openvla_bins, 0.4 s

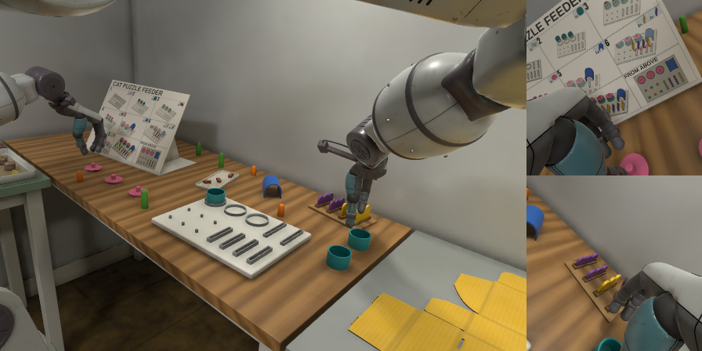R 226 91 909, -8 93 36, 39 -31 87, 68, tips 21 14 153, 34 102 154, 9 102 154. L -582 -92 1229, -8 93 36, -42 30 -86, 22, tips 21 -37 153, 34 -79 155, 9 -79 155. Base. Camera 473, 8 -93 -35

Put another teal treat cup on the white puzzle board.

142 147 123 127 135 130 147 128 128 128 128 128 128 128 128 128 128 128 128 128 128 128 46 128 128 128 128 128 128 128 128 128 128 128 128
